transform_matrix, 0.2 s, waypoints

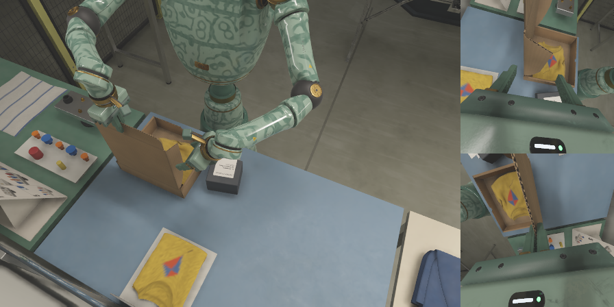R 525 -64 346, -1 0 -100, 100 -1 -1, 3. L 493 138 273, -1 -70 -71, -100 1 0, 80. Base. Camera 900 502 1060, -49 -26 -83, -43 90 -3
right matrix: 0.008 1.000 -0.011 0.525 1.000 -0.008 -0.004 -0.064 -0.004 -0.011 -1.000 0.346; gripper: 0.003
left matrix: -0.004 -1.000 -0.010 0.493 -0.712 0.010 -0.703 0.138 0.703 0.004 -0.712 0.273; gripper: 0.080
base: 0.000 0.000 0.000

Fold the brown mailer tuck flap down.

right matrix: 0.007 1.000 -0.013 0.525 1.000 -0.008 -0.004 -0.064 -0.004 -0.013 -1.000 0.347; gripper: 0.000
left matrix: -0.004 -1.000 -0.010 0.493 -0.712 0.010 -0.702 0.138 0.702 0.004 -0.712 0.273
